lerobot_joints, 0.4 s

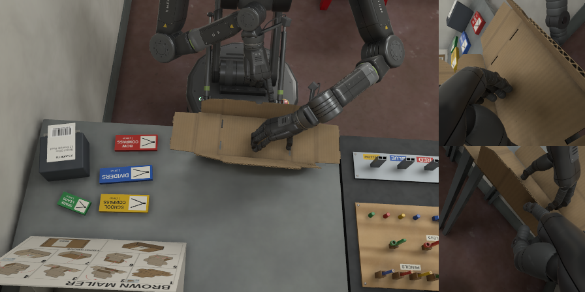R joints 37 12 -64 133 6 -111 54, 322 16 782, -3 -1 -100, 96 28 -3, 0, tips 26 83 88, 28 141 100, 6 40 64, -9 38 59, -21 37 54. L joints 55 29 -51 91 75 -68 -55, 523 59 765, 25 -5 -97, 6 100 -4, 85, tips 12 3 124, 19 -98 125, 4 -96 126, -12 -98 122, -28 -97 106. Torso joints 209. Base. Camera 1063 -107 1920, -41 1 -91, -4 100 3
{"right_j1.pos": 37.4, "right_j2.pos": 12.4, "right_j3.pos": -64.5, "right_j4.pos": 132.9, "right_j5.pos": 6.1, "right_j6.pos": -111.2, "right_j7.pos": 54.3, "right_grip.pos": 0, "right_thumb_x.pos": 25.9, "right_thumb_y.pos": 83.5, "right_thumb_z.pos": 87.6, "right_index_x.pos": 27.7, "right_index_y.pos": 141.0, "right_index_z.pos": 99.7, "right_middle_x.pos": 5.5, "right_middle_y.pos": 39.7, "right_middle_z.pos": 64.3, "right_ring_x.pos": -9.5, "right_ring_y.pos": 38.0, "right_ring_z.pos": 58.6, "right_little_x.pos": -21.4, "right_little_y.pos": 37.3, "right_little_z.pos": 54.2, "left_j1.pos": 55.3, "left_j2.pos": 29.1, "left_j3.pos": -50.8, "left_j4.pos": 90.9, "left_j5.pos": 75.1, "left_j6.pos": -67.7, "left_j7.pos": -55.3, "left_grip.pos": 88, "left_thumb_x.pos": 11.9, "left_thumb_y.pos": 3.3, "left_thumb_z.pos": 124.5, "left_index_x.pos": 19.0, "left_index_y.pos": -97.6, "left_index_z.pos": 125.1, "left_middle_x.pos": 3.9, "left_middle_y.pos": -95.6, "left_middle_z.pos": 125.6, "left_ring_x.pos": -12.4, "left_ring_y.pos": -97.8, "left_ring_z.pos": 121.8, "left_little_x.pos": -27.8, "left_little_y.pos": -96.6, "left_little_z.pos": 106.3, "t1.pos": 209.0, "forward.pos": 0.0, "left.pos": 0.0, "turn_left.pos": 0.0}

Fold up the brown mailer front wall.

{"right_j1.pos": 49.8, "right_j2.pos": 13.2, "right_j3.pos": -60.5, "right_j4.pos": 121.2, "right_j5.pos": 26.2, "right_j6.pos": -109.2, "right_j7.pos": 56.3, "right_grip.pos": 0, "right_thumb_x.pos": 25.8, "right_thumb_y.pos": 83.5, "right_thumb_z.pos": 87.7, "right_index_x.pos": 23.9, "right_index_y.pos": 149.3, "right_index_z.pos": 88.0, "right_middle_x.pos": 5.6, "right_middle_y.pos": 39.7, "right_middle_z.pos": 64.2, "right_ring_x.pos": -9.5, "right_ring_y.pos": 38.0, "right_ring_z.pos": 58.7, "right_little_x.pos": -20.8, "right_little_y.pos": 36.9, "right_little_z.pos": 55.0, "left_j1.pos": 55.0, "left_j2.pos": 28.9, "left_j3.pos": -51.5, "left_j4.pos": 90.3, "left_j5.pos": 74.3, "left_j6.pos": -67.6, "left_j7.pos": -55.3, "left_grip.pos": 73, "left_thumb_x.pos": 14.8, "left_thumb_y.pos": -2.0, "left_thumb_z.pos": 125.5, "left_index_x.pos": 20.6, "left_index_y.pos": -95.3, "left_index_z.pos": 125.9, "left_middle_x.pos": 3.9, "left_middle_y.pos": -95.9, "left_middle_z.pos": 125.6, "left_ring_x.pos": -12.4, "left_ring_y.pos": -97.7, "left_ring_z.pos": 121.8, "left_little_x.pos": -28.1, "left_little_y.pos": -98.0, "left_little_z.pos": 105.6, "t1.pos": 208.4, "forward.pos": 0.0, "left.pos": 0.1, "turn_left.pos": 0.0}
